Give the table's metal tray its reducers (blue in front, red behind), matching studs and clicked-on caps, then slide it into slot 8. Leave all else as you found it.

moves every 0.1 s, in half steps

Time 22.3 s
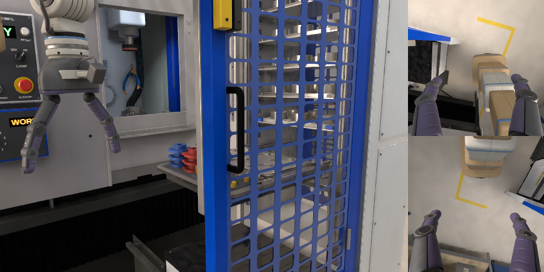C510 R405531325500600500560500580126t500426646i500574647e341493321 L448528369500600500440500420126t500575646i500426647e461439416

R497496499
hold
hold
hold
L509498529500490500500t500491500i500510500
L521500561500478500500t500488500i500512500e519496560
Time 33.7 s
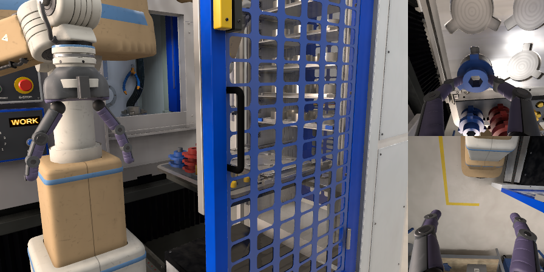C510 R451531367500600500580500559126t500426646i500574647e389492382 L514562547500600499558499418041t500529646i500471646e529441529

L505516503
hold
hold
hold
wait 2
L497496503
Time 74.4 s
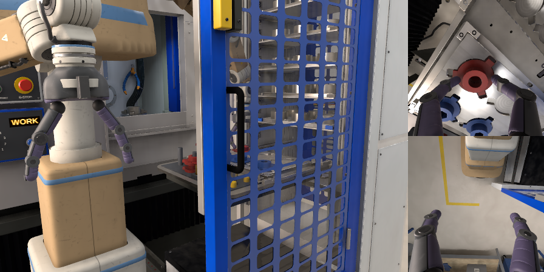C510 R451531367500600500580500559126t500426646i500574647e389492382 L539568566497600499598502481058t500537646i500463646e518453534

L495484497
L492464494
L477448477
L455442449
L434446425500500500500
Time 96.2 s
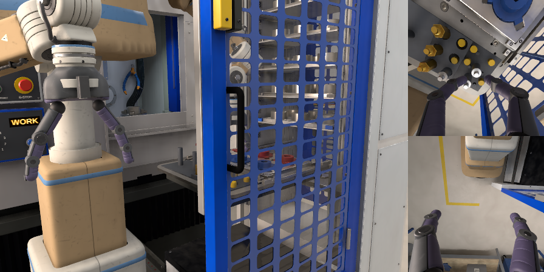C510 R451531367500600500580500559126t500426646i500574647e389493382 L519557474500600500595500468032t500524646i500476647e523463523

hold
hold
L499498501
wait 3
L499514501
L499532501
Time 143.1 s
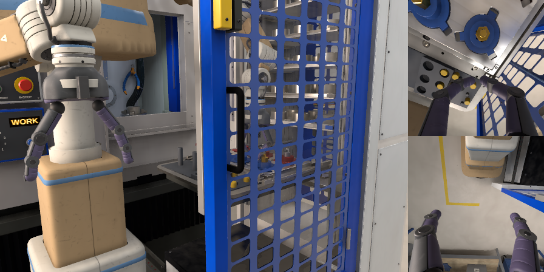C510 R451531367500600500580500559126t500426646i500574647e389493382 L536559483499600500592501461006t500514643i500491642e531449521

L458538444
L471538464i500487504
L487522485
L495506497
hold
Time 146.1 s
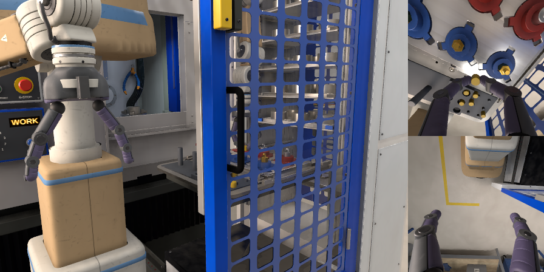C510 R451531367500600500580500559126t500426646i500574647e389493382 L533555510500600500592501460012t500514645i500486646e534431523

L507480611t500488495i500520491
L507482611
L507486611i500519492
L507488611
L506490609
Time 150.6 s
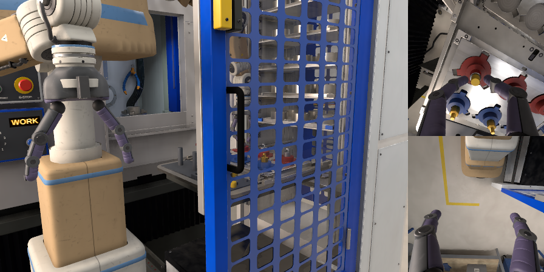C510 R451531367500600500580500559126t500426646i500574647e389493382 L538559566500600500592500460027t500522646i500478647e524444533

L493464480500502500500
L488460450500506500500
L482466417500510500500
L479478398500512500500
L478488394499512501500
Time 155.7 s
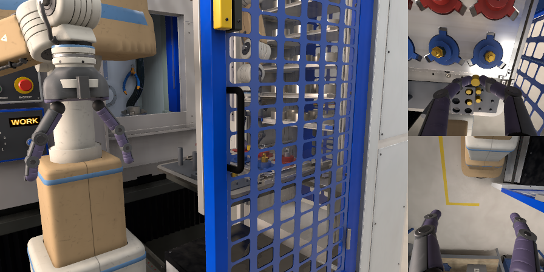C510 R451531367500600500580500559126t500426646i500574647e389493382 L538553504500600500570500428010t500513645i500486646e534431523

L546482609
L546486609
L546488609
L543492606
L542496602
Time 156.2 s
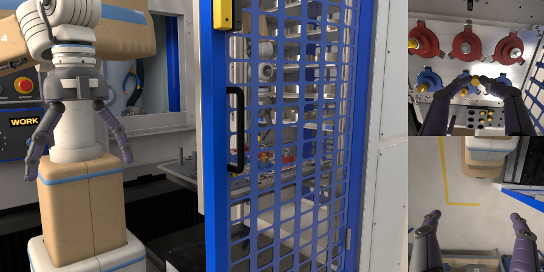C510 R451531367500600500580500559126t500426646i500574647e389493382 L550551532500600500569500428010t500513645i500486646e535426521

L533504583
L520510559
L509508532
hold
hold
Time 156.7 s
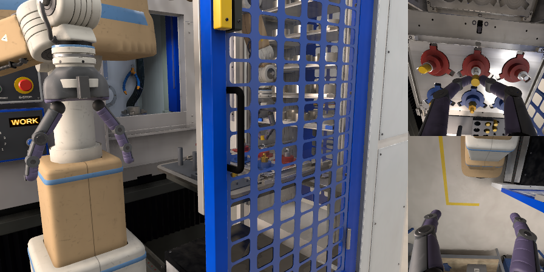C510 R451531367500600500580500559126t500426646i500574647e389493382 L555553542500600500570500428010t500513645i500486646e533432525

hold
hold
hold
L501508504504500502500
L503516503508500506500
L501516501
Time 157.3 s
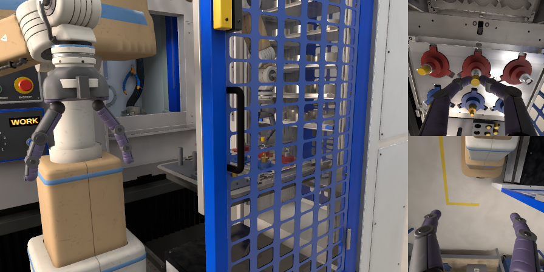C510 R451531367500600500580500559126t500426646i500574647e389493382 L555555543498600503569503428010t500513645i500486646e532434525

L499512499503500503500
L496512501
L494514500
L497514500501500499500
L497514500
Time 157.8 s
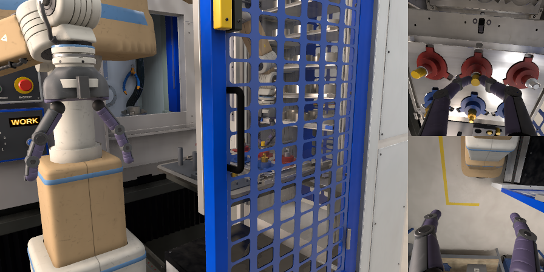C510 R451531367500600500580500559126t500426646i500574647e389493382 L556560543497600504569505428010t500513645i500486646e531440526

L499508501
L496502501
L496490501
L499480501i500543470
L497482500
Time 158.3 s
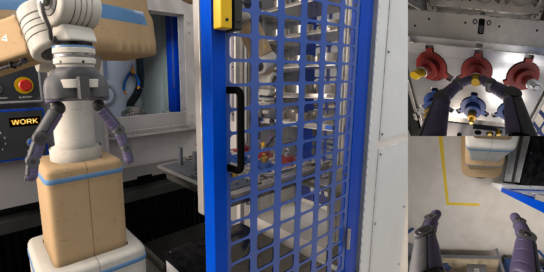C510 R452531367500600500580500559126t500426646i500574647e389492382 L556559543497600504570505428010t500513645i500486646e531439526

hold
hold
hold
hold
hold
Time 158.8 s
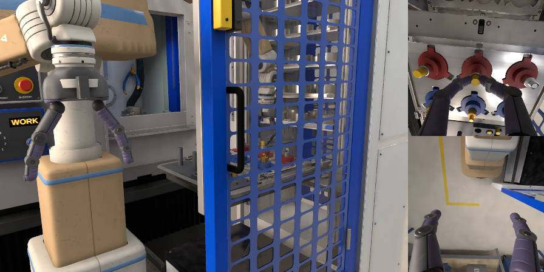C510 R451531367500600500580500559126t500426646i500574647e389493382 L556558543497600504569505428010t500513645i500486646e531438526

L497500500
L497506500
hold
L496500501
L496494501
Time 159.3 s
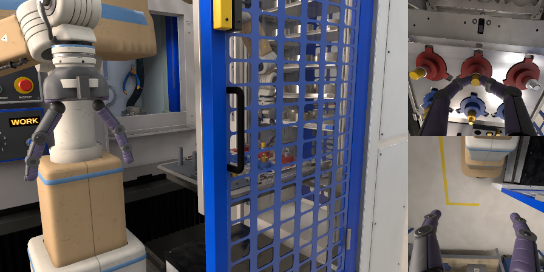C510 R451531367500600500580500559126t500426646i500574647e389493382 L556560543497600504569505428010t500513645i500486646e530440526

hold
hold
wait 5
Lt500481490i500539475
Lt500494500i500518494
Lt500525508i500486505
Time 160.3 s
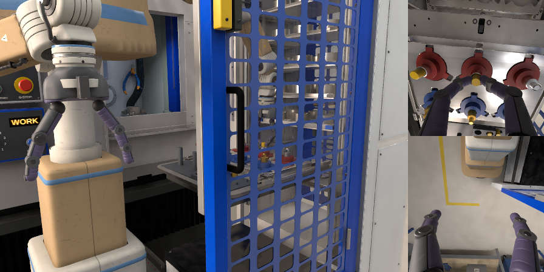C510 R451531367500600500580500559126t500426646i500574647e389493382 L556560543497600504569505428011t500515646i500487646e531440526

Lt500547505i500455505
Lt500551499i500448502
Lt500533495i500460497
Lt500517495i500475495
Li500486496
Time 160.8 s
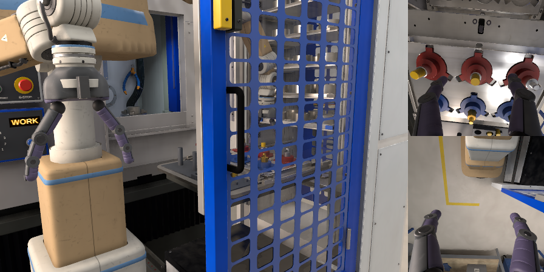C510 R451531367500600500580500559126t500426646i500574647e389493382 L556559543497600504569505428116t500569648i500437650e531440526

Lt500504498
L493488495t500489499i500509499
L489472488500502500500i500511500
L475464466500508500500t500488499i500511499
L454470436497512500500t500492499i500510499
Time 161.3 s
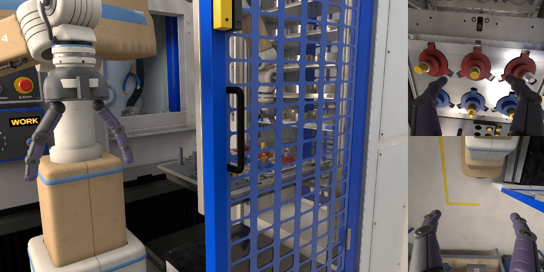C510 R451531367500600500580500559126t500426646i500574647e389493382 L554556540497600505568506427107t500562646i500439647e533433525

L440482414497514500500t500494500i500511500
L436492407497516500500t500495500i500512500
L436500404497516500500t500495500i500512498
L435504405497516500500t500493500i500512494
L432508405497518500500t500492500i500513487
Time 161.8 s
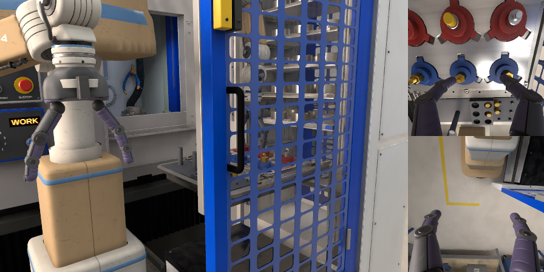C510 R451531367500600500580500559126t500426646i500574647e389493382 L538554516498600503557504418078t500552646i500457644e535428522

L436512407497516500500t500492499i500513487
L436516404497516500500t500492495i500511490
L438520405497516500500t500492492i500510496
L439526410499516499500t500491489i500509499
L440532411499516499500t500489489i500505500
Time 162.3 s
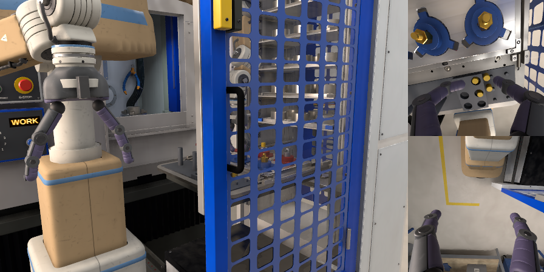C510 R451531367500600500580500559126t500426646i500574647e389493382 L523560492499600501545501411045t500537638i500475631e530445525

L449538425499516499500t500491493i500504500
L464542447499512499500t500493497
L477534475499506499500t500495499
L489516491t500495499
Lt500495499
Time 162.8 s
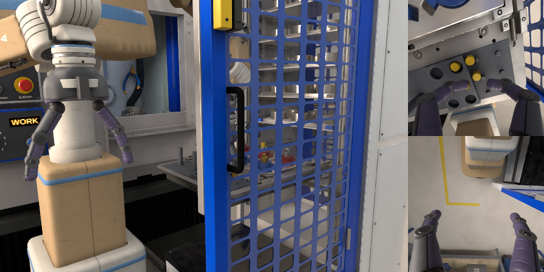C510 R451531367500600500580500559126t500426646i500574647e389493382 L515569481500600500537500407029t500525630i500479631e525461522

Lt500494498i500506497
Lt500497500i500501500
L497504500t500498499i500505498
L497512500t500501501i500497501
L497518500t500501501
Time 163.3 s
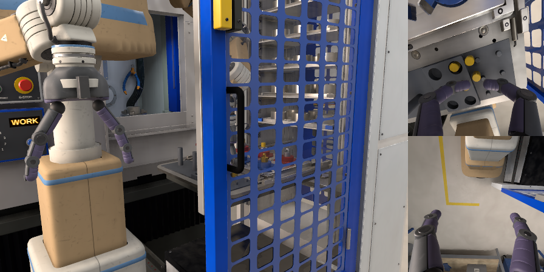C510 R451531367500600500580500559126t500426646i500574647e389493382 L515570480500600500537500407021t500520629i500483629e524462522

L499518501
L497514500
hold
hold
hold
Lt500494500i500505500
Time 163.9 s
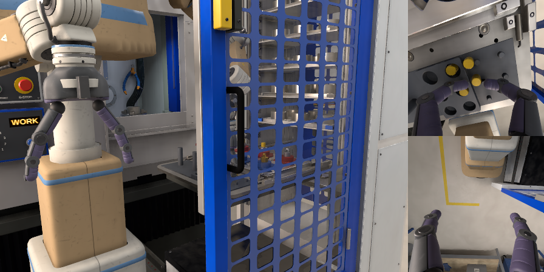C510 R451531367500600500580500559126t500426646i500574647e389493382 L515573480500600500537500407025t500521630i500480630e523465522

hold
hold
Lt500497500i500505500
Li500505500
Lt500497500i500505500
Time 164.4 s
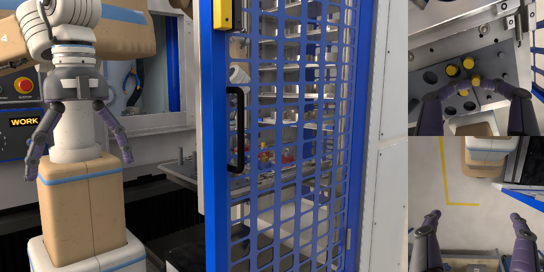C510 R451531367500600500580500559126t500426646i500574647e389493382 L515573480500600500537500407012t500514630i500486631e523464522

Lt500501499i500501499
Lt500499498i500504497
Lt500497497i500506496
Li500505498
Lt500496498
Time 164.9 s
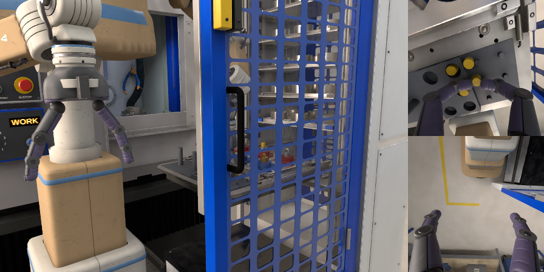C510 R451531367500600500580500559126t500426646i500574647e389493382 L515573481500600500537500407012t500515630i500487630e523464522

hold
Li500506497
L499496501
L499494501
hold
L497494500
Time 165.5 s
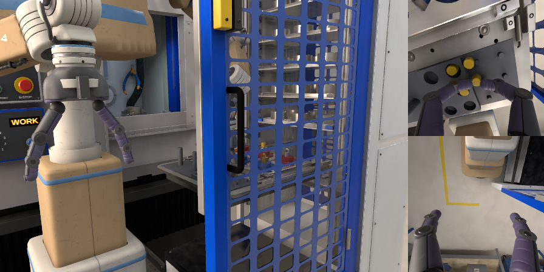C510 R451531367500600500580500559126t500426646i500574647e389493382 L515573481500600500537500407012t500515630i500487631e523464522

L497494500
L499484501
L500468503
L513452512
L538440528
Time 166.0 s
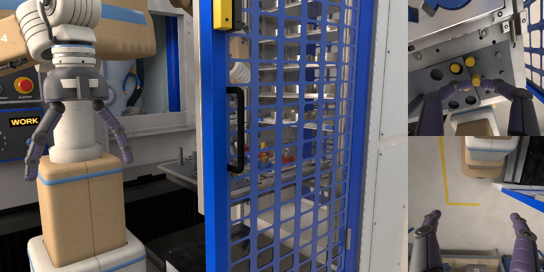C510 R451531367500600500580500559126t500426646i500574647e389493382 L516567481500600500537500407012t500515630i500487631e525459523

L561442545
L573450556
L583460560
L586466561
L587474562
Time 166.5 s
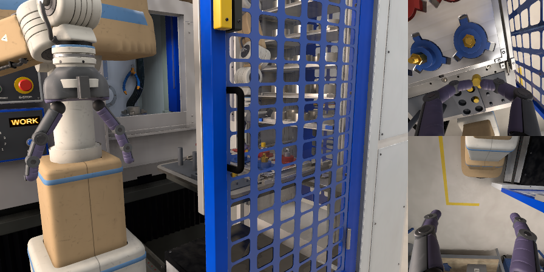C510 R451531367500600500580500559126t500426646i500574647e389493382 L536556495500600500537500407011t500515630i500487631e533438524

L587478562
L585480563
L585484563
L587488565
L590492565
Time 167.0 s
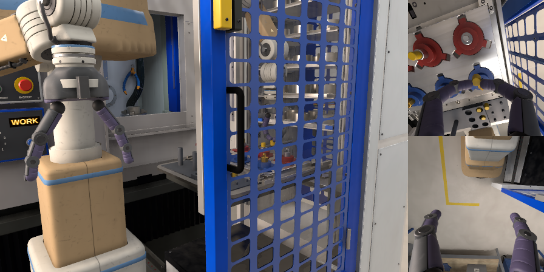C510 R451531367500600500580500559126t500426646i500574647e389493382 L556553509500600500537500407011t500515630i500487630e534433523

L576498556
L554508543
L530510524
hold
hold
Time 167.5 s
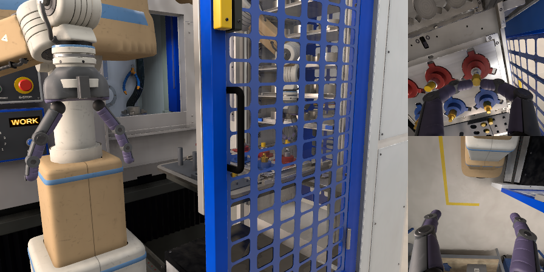C510 R451531367500600500580500559126t500426646i500574647e389493382 L572554519500600500537500407011t500515630i500487631e533443522

hold
hold
hold
L493496501
hold
